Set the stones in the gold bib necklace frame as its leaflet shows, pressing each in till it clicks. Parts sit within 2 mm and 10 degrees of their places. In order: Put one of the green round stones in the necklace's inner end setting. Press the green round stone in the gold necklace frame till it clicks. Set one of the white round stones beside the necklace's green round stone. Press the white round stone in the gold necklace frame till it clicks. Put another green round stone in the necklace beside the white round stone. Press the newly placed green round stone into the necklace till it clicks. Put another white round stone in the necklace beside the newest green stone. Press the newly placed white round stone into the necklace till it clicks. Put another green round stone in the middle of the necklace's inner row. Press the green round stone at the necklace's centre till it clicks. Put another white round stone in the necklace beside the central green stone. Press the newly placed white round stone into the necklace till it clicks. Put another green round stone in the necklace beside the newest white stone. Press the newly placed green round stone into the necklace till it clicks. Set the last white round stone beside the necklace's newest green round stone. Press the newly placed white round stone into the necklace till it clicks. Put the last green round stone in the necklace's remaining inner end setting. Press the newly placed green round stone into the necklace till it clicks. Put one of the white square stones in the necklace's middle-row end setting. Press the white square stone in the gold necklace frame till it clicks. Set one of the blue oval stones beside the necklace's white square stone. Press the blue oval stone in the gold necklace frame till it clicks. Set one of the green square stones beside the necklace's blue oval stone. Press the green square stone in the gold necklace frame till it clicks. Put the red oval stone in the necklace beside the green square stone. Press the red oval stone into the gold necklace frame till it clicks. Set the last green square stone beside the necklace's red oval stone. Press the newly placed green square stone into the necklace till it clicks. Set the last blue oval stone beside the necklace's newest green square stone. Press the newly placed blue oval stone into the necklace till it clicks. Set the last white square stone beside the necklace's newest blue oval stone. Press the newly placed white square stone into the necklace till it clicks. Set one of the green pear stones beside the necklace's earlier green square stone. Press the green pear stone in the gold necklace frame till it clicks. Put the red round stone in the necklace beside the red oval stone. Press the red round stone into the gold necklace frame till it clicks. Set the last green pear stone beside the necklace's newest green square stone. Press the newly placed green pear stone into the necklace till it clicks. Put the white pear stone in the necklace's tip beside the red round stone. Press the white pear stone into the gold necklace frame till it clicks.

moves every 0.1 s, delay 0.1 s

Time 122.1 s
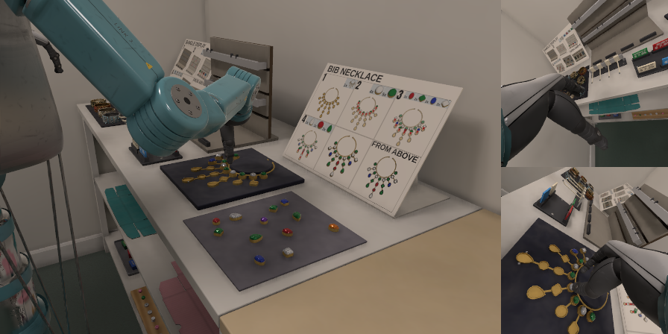C523 R487591477500600500484500599013t515527624i515567626m507543574e469541390 L350547533500600500449500414096t515512623i521394624m504394625e282541491

R528502455500515500500
R529503456499515500500
R528504456499515500500
R528506456500515500500
